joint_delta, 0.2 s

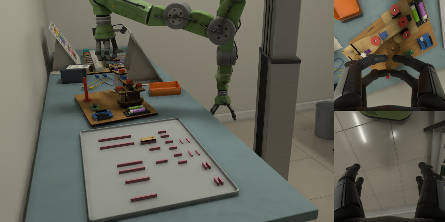R joints 92 2 -12 70 160 71 60, 71 -458 518, 0 0 -100, 99 13 0, 126, tips 18 -74 147, 18 74 147, -18 74 147, -18 -74 147. L joints -8 20 77 14 122 146 33, 589 124 1010, -2 1 -100, 12 99 0, 8, tips 19 13 130, 18 -11 131, -18 -9 130, -18 9 130. Torso joints 706. Base. Camera 246 1480 1314, 8 -93 -36, -100 -7 -3

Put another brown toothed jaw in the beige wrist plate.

R500497501505499505498500t500500500i500500500m500500500r500500500 L446501503498500506386492t500497499i500505498m500505497r500496498 T499 B500500500
